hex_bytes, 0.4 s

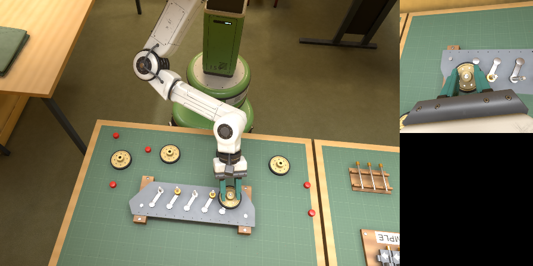R 108 872 293, 6 77 -63, -100 0 -10, 35. Base. Camera 949, 1 86 51, 100 -1 0

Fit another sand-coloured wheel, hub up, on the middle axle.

81B7F07A280A8007F594F800800800
